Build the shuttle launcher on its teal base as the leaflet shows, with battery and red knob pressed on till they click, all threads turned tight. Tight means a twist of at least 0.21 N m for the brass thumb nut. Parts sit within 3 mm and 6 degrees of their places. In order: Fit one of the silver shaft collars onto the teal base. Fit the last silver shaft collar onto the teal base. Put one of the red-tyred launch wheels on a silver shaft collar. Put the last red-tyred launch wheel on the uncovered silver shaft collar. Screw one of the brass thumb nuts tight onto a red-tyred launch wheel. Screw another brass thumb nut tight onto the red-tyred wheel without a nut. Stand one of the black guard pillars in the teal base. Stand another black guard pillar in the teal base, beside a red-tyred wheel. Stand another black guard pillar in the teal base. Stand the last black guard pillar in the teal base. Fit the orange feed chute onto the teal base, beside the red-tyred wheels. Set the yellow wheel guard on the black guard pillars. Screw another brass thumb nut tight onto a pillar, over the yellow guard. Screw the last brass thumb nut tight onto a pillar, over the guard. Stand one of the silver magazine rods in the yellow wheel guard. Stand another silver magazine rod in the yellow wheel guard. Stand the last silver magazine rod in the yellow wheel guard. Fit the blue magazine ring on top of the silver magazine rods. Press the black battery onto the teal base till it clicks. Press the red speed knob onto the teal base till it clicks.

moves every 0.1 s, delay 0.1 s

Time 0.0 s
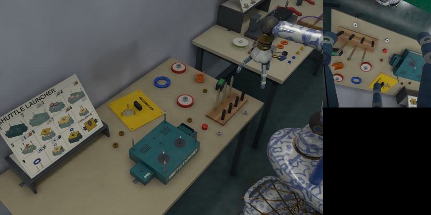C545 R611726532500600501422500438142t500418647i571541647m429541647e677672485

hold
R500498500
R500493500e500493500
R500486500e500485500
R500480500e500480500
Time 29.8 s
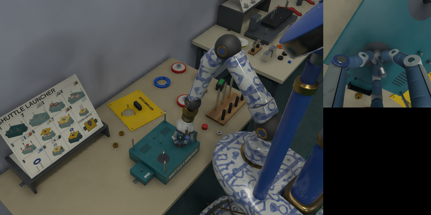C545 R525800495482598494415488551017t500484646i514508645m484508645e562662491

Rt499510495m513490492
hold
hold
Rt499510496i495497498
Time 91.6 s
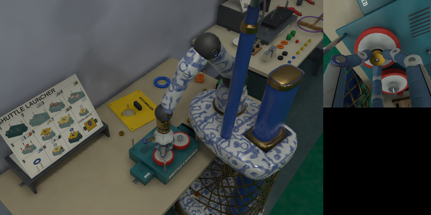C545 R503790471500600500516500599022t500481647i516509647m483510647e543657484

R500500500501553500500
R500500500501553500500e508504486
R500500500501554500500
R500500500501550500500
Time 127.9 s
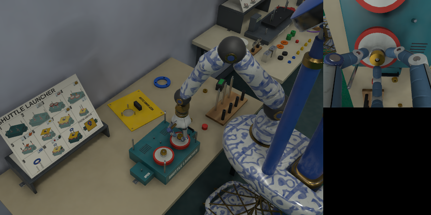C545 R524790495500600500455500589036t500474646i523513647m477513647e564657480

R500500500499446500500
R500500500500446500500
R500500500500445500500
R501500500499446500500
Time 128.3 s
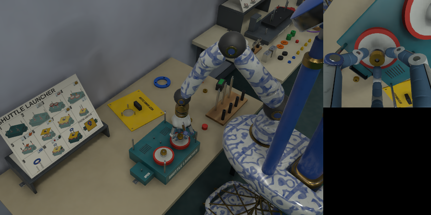C545 R524790495500600500403500525036t500474646i523513647m477513647e565657488

R501499500499446500500
R500500500499445500500
R500500500499446500500
R500500500500446500500
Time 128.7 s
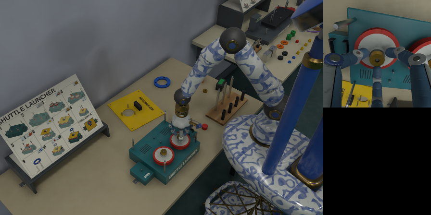C545 R524790495500600500417500444036t500474646i523513647m477513647e567658496

R500500500500446501500
R500500499499447500500
R501500500499447500500
R500499500499445501500
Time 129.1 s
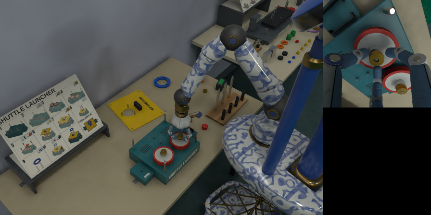C545 R524790495501600500486500401036t500474646i523513647m477513647e569660504

R500500500500446500500
R500500500500446500500
R500500500499445500500
R501500500499445501500e505507516
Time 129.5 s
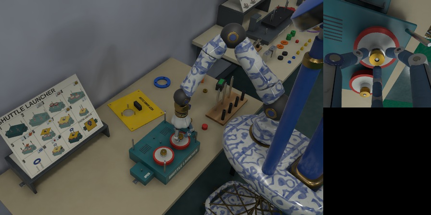C545 R524790495501600500573500432036t500474646i523513647m477513647e571664514

R500500500500446501500
R500499500500445501500
R500500500499449500500
R500500500500469500500
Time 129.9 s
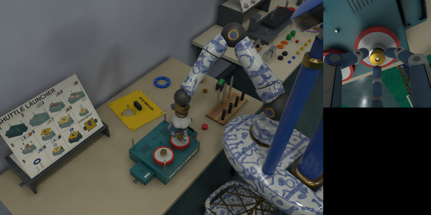C545 R524790495500600501600500499036t500474646i523513647m477513647e573667519

R500500500500490500500
hold
hold
R500499500500502500500t500502501i497498500m503498500
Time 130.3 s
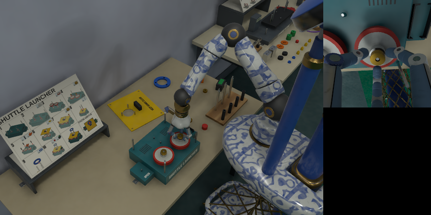C545 R524790495500600500596500527036t500474646i523513647m477513647e574669522

R500499500500503500500t500504501i495497500m505497500
R500500500500503500500t500505500
R500500500500504500500t500506500i495497500m505497500
R500499500500507500500t500506500i499499500m505497500
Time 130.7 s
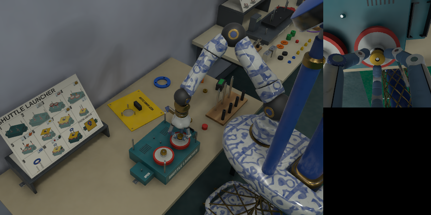C545 R524790495500600500597500523027t500478647i519511647m482511647e573669522

R500499500500513500500t500503500m505497500
R500500500500530500500t500503498i494497497m504497498
R501500501500546500500t500506496i489495495m507495495
R501500500500552500500t500507496i488495495m508494495
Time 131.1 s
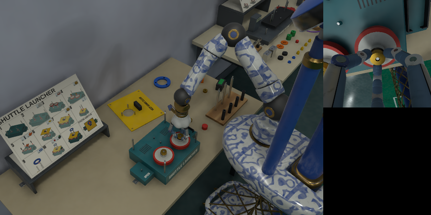C545 R524790495500600500600500497024t500480647i519510647m484510648e573667519

R500500500501554500500t500508496m509494495
R500499500501555500500t500509496i488495495m510494495
R500499500500554500500
R501499500500553500500m510493495
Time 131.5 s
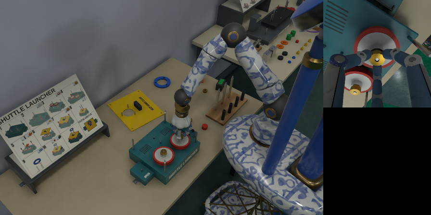C545 R524790495500600500566501425022t500480646i517509646m484510646e571663511

R501499500500554499500
R501499500500554499500
R500500500500555500500
R501500500501553500500
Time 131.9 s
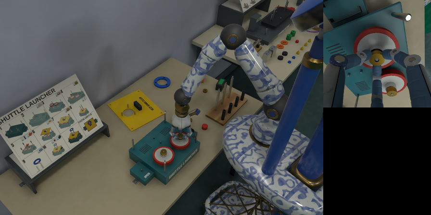C545 R524790495500600500488500401022t500481646i516509646m483509647e569660504

R501499500501553499500
R501499500500554499500
R501500500500553500500
R501500500500554500500
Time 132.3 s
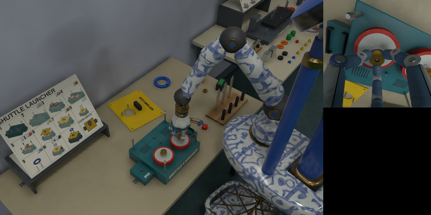C545 R524790495500600500413500451022t500481646i516510647m483510647e567658494

R501499500500553499500
R500500500501553499500
R500500500501553499500
R501499500500554500500
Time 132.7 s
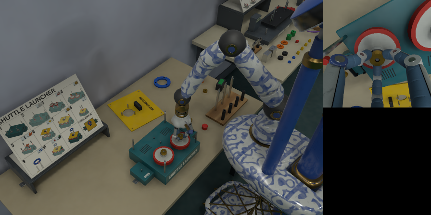C545 R524790495500600500402500521022t500481646i517509647m484510647e565657488

R501500500500554500500
R501500500501553500500
R500500500501554499500
R500500500500554499500
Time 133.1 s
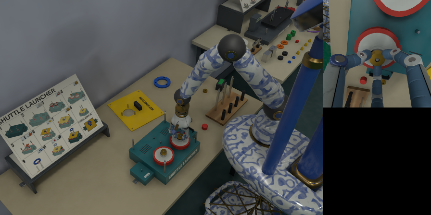C545 R524790495500600500450500587022t500481646i517509647m484510647e564657481

R501500500500553500500m511492494
R501500500501553500500
R500500500501554500500
R500500500501554500500
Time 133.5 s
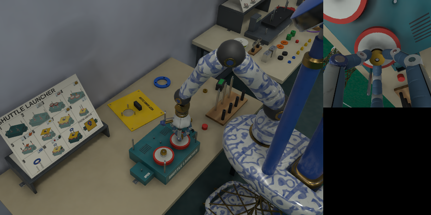C545 R524790495500600500531500595022t500481646i517509647m484509646e562659474

R500500500500553500500
R500500500500553500500
R500499500501553499500
R500500500501553499500
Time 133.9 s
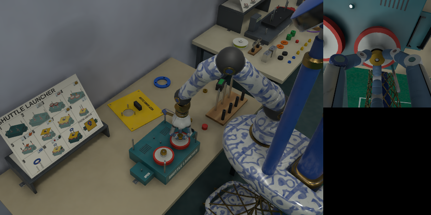C545 R524790495500600499591501541022t500481646i517509647m484509646e560660466

R500500500500554500500
R500500500500554500500
R500500500501550500500
R500500500501531500500
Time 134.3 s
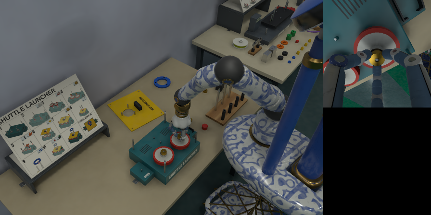C545 R524790495500600499592500460022t500481646i517509647m484509646e558664457

R500499501500510500500
hold
Rt500507498i491495496m509493495
Rt500506498i493496497m507494496
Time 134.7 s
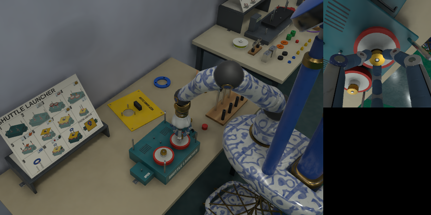C545 R524790495500600500578500437022t500481646i517509647m484509647e558665454

R500500500500499500500t500502499i497499499m503498499
R500500500500494500500t500499500i501500500m500501500
R500500500500475500500i501501500m499501500
R500500500500455500500t500498500i502501500m499501500
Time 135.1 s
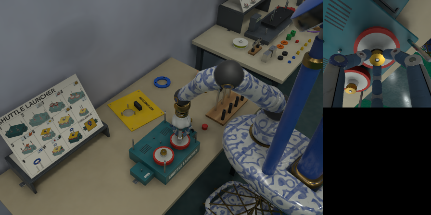C545 R524790495500600500583500444025t500479647i518510647m482510647e558665455

R500500500500446500500t500498500m498501500
R501499500500445500500t500495499i505502499m495503499
R501499500499445500500t500496500
R500500500499445500500t500497500i503502500m497502500
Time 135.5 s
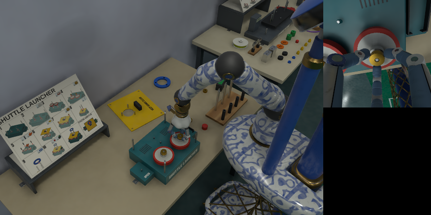C545 R524790495500600500597500523032t500476646i521512647m479512646e560662462

R500500500499446500500
R500499500500446500500
R500499500500445500500
R500500500499445500500
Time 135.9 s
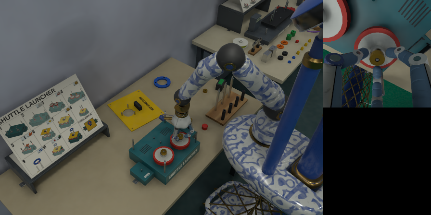C545 R524790495500600501547499588037t500474646i523513647m477513647e561659470

R500500500499446500500
R500499500499446500500
R501499500499446500500
R501500500499446500500
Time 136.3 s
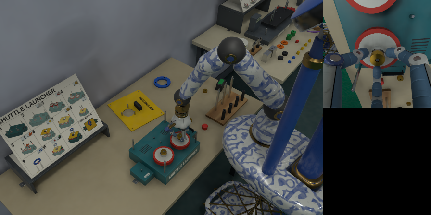C545 R524790495500600500465500594036t500474646i523513647m477513647e563658478

R500500500499446500500
R500500500499445500500
R500500500499445500500
R500500500499446500500
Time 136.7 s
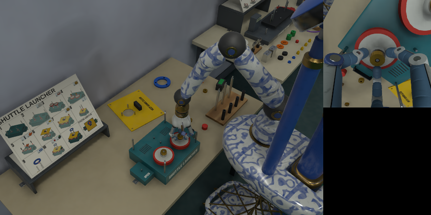C545 R524790495500600500407500536036t500474646i523513647m477513647e565657486

R500500500500446501500
R501500500500445501500
R501500500499445500500
R500500501499446500500e503503515
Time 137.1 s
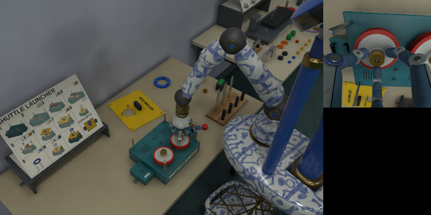C545 R524790495500600500412500453036t500474646i523513647m477513647e567658494

R499499500500446500500
R500499499500446500500
R500500500500446500500
R500500501499445500500
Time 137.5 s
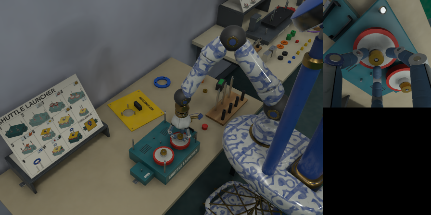C545 R524790495500600500487500401036t500474646i523513647m477513647e569660503

R500500500499446500500
R501500500500446501500
R501500500500446501500
R500500500499445500500
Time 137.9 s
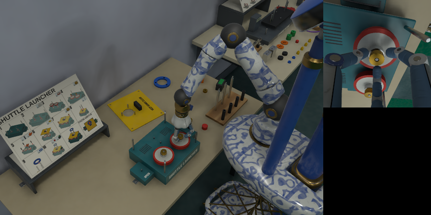C545 R524790495500600500557500418036t500474646i523513647m477513647e570662509

R499500500499445500500
R500500500500446500500
R501499500500446501500
R501500500499450501500
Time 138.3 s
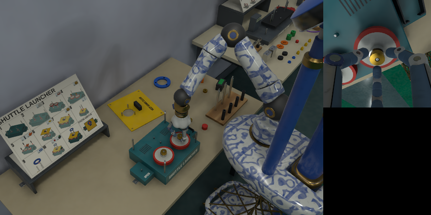C545 R524790495500600500600500499036t500474646i523513647m477513647e573667520

R500500500499469500500
R499500500500490500500
hold
hold
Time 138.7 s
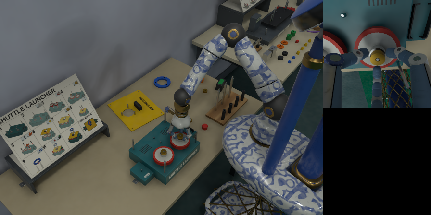C545 R524790495500600500596500526036t500474646i523513647m477513647e574669523

R501500500500501500500t500502500i497498500m503498500
R500500500500502500500t500505500i495497500m505497500
R500499500500503500500
R500499500500504500500t500505500i495497500m505497500
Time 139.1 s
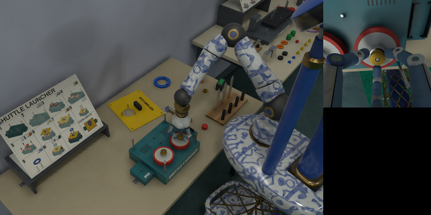C545 R524790495500600500597500524030t500477646i520511647m480511647e574669522

R500500500500507500500t500505500i495497500m505497500
R500500500500514500500t500505500i499500500m505497500
R501500500500532500500t500502499i496498498m503498498
R501501500500549500500t500505498i491496496m507495496
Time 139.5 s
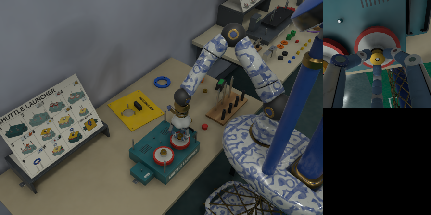C545 R524790495500600500600500496024t500480647i519510647m483510648e573667520

R501501500500556499500t500508496i487494494m510494494
R501500500500557499500t500509496i487494494m511494495
R501500500501557500500
R501500500501557500500t500509496i489495495m511494495
